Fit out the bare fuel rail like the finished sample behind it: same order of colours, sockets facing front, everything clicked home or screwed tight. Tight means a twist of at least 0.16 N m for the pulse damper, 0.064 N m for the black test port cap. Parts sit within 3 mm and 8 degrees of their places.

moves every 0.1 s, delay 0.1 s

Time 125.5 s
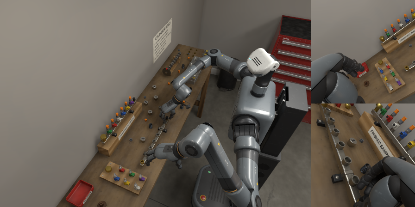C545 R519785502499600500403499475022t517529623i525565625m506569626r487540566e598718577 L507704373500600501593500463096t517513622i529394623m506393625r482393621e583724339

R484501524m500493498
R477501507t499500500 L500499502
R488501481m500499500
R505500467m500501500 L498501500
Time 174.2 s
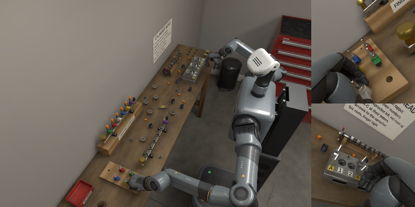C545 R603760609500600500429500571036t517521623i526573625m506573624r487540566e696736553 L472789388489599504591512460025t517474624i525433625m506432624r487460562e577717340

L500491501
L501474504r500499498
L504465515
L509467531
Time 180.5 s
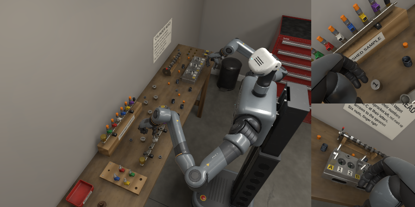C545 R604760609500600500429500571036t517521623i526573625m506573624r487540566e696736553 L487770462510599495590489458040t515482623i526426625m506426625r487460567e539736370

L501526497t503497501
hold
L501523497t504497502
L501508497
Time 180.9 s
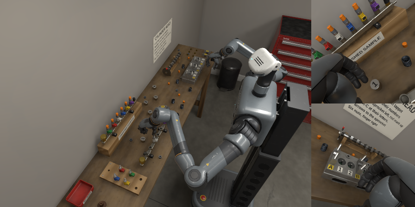C545 R604760609500600500429500571036t517521623i526573625m506573624r487540566e696736553 L487770462511599495590488458040t515482623i526426625m506426625r487460567e539736371

L499491495
L494477486502500504500t503500501
L490470474503500506500t500501500
L489485462502500506500t498502499e521479470
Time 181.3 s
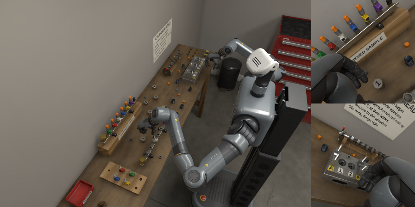C545 R603760609500600500429500571036t517521623i526573625m506573624r487540566e696736553 L485766459510599495590489458037t519479625i526426625m506426625r487460567e540734368

L484503454502500506500
L481513451502500505500
L480515451503500505500
L481514451503500505500
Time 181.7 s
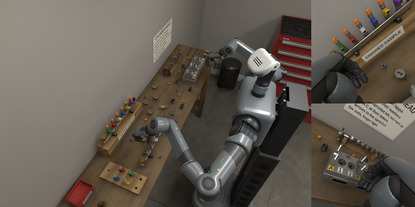C545 R603760609500600500429500571036t517521623i526573625m506573624r487540566e696736553 L478764441502600499591498458039t517481624i526426625m506426625r487460567e550726355

L482513451502500505500
L482513451502500506500
L482515453502500505500
L485515460502500504500
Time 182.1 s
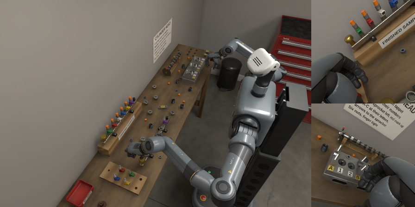C545 R603760609500600500429500571036t517521623i526573625m506573624r487540566e696736553 L468771417493600504590508458039t517481624i526426625m506426625r487460567e563717346

L488514470501500503500
L494509483500500502500
hold
hold
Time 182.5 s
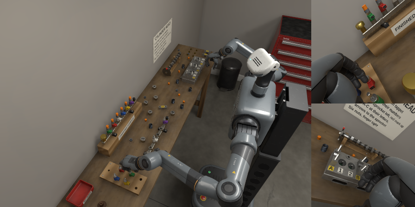C545 R603760609500600500429500571036t517521623i526573625m506573624r487540566e696736553 L464776406489599505590512458039t517481624i526426625m506426625r487460567e566716345

hold
hold
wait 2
L500500501
hold
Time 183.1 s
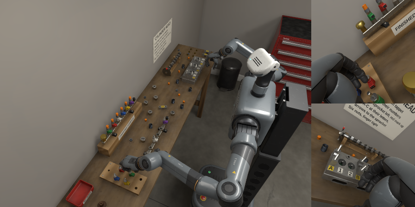C545 R603760609500600500429500571036t517521623i526573625m506573624r487540566e696736553 L464776406489599505590512458039t517481624i526426625m506426625r487460567e566716345

hold
hold
L499510500500498500500
L498520500500496500500
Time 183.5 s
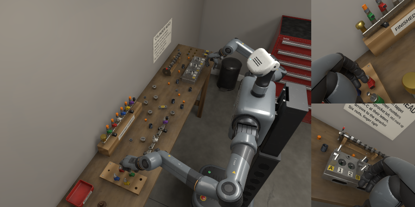C545 R603760609500600500429500571036t517521623i526573625m506573624r487540566e696736553 L464776407489599505590512458039t517481624i526426625m506426625r487460567e566717345

L499526500
L500527500500499501500
L500522500
L501515500
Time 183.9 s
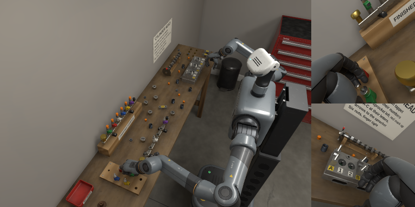C545 R603760609500600500429500571036t517521623i526573625m506573624r487540566e696736553 L463787407489599505591512461039t517481624i526426625m506426625r487460567e566726346

L500507500
hold
hold
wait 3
L500499499
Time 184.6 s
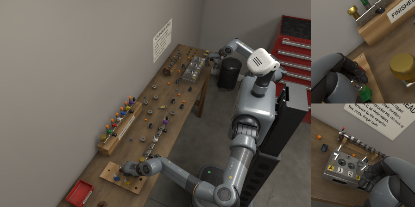C545 R603760609500600500429500571036t517521623i526573625m506573624r487540566e696736553 L463790407488599504591512461039t517481624i526426625m506426625r487460567e566729346

hold
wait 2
Lt500495500i499507500m500505500
hold
Lt500495500i499507500m500506500
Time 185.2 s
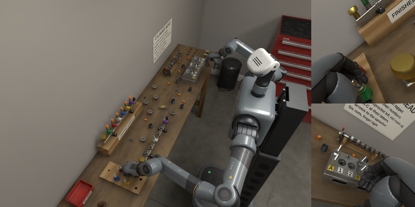C545 R603760609500600500429500571036t517521623i526573625m506573624r487540566e696736553 L463790406488599504591512461037t517480624i526427625m506427625r487460567e566729346

Lt500501500i499507500m500506500
Lt500501500i500502500m500506500
Li500501499m500506500
Lm500503500
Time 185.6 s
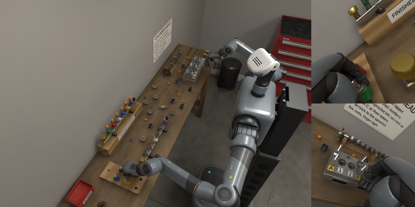C545 R603760609500600500429500571036t517521623i526573625m506573624r487540566e696736553 L463790406488599504591513461029t517479624i525433626m506435625r487460567e566729346

Lt501490498i499508498m500503498r500500499
Lt501484497i499511498m500505497r500500497
Lt501483496i499511498m500506497
Lr500500497
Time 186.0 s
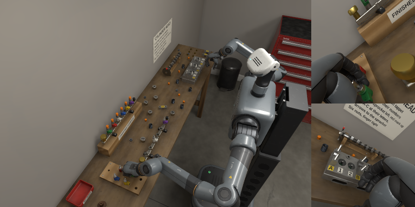C545 R603760609500600500429500571036t517521623i526573625m506573624r487540566e696736553 L463790406488599504591512461026t517478624i525435625m506436624r487460565e566729346

Lr500500497
L500500500i499511497m500506498r500500497
Lr500500497
hold
